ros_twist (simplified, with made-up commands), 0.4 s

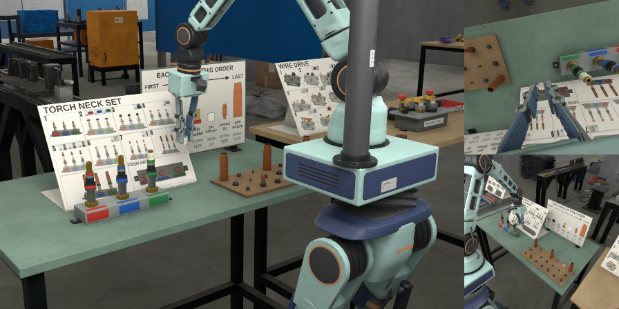R 517 146 183, 14 1 -99, -9 100 0, 19. Base. Camera -822 1045 586, 75 -60 -28, -62 -78 0

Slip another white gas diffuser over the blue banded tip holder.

twist: {linear: {x: 0.005, y: 0.273, z: 0.015}, angular: {x: 0.00, y: -0.08, z: 0.02}}
gripper: {position: 0.000}
cmd_vel: {linear: {x: 0.000, y: 0.000}, angular: {z: 0.000}}
